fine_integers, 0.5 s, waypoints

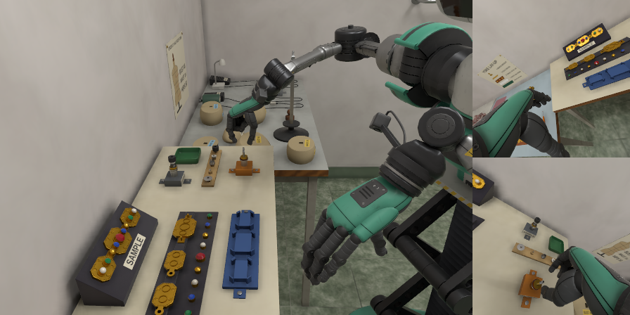R 466 -400 925, 0 0 -100, 84 -55 0, 17, tips 15 24 125, 15 70 126, 6 43 74, -10 40 66, -21 39 60. L 457 180 993, 0 0 -100, -100 0 0, 96, tips 15 12 123, 21 -106 124, 4 -106 125, -12 -107 122, -28 -104 102. Base. Camera 696 551 1388, -19 -86 -47, -97 24 -5
46610,-39998,92549,27618,14942,-82,1707,1510,2432,12467,1496,6965,12558,643,4312,7420,-992,3982,6584,-2097,3865,5975,45679,18028,99262,22210,-22215,9,9600,1514,1203,12308,2107,-10568,12423,402,-10622,12529,-1249,-10689,12155,-2810,-10440,10220,0,0,0

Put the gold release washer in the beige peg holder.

46298,-39811,87913,27657,14966,-128,1733,1530,2367,12415,1468,6908,12550,623,4332,7412,-998,3972,6573,-2067,3863,5981,45709,18008,99253,22212,-22217,9,9600,1514,1203,12308,2107,-10568,12423,402,-10622,12529,-1249,-10689,12155,-2810,-10440,10220,-5,-13,-3
